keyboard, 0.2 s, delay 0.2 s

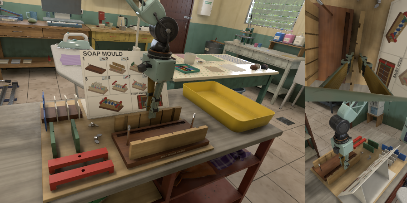R 45 404 709, 0 100 0, -48 0 88, 15. Camera 484, 6 45 89, 99 -13 0

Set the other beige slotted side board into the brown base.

> d1 r15 s1 x7
